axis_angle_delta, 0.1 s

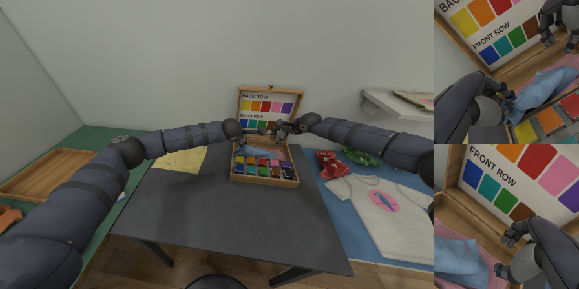R 719 -235 897, 7 13 -99, 99 12 8, 36, tips 15 21 124, 24 72 125, 6 72 125, -10 40 66, -21 39 60. L 643 -62 907, 7 -17 -98, -99 11 -9, 0, tips 20 -52 120, 30 -57 126, 5 -44 120, -10 -43 56, -22 -42 51. Base. Head 5 42. Camera 134 7 1371, 74 7 -67, 9 -100 0

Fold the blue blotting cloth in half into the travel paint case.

right position: -0.1 1.3 0.0; rotation: -0.32 0.80 0.51 4.3; gripper: 3.7; thumb: 0.0 0.0 0.0; index: 0.0 0.1 0.0; middle: 0.0 0.0 0.0; ring: 0.0 0.0 0.0; little: 0.0 0.0 0.0
left position: 0.6 1.0 0.1; thumb: 0.0 -2.2 -1.3; index: -1.0 2.1 -0.9; middle: 0.0 0.4 -0.3; ring: 0.0 0.0 0.0; little: 0.1 0.1 0.0
base: 0.0 0.0 0.0
head: 0.1 0.0
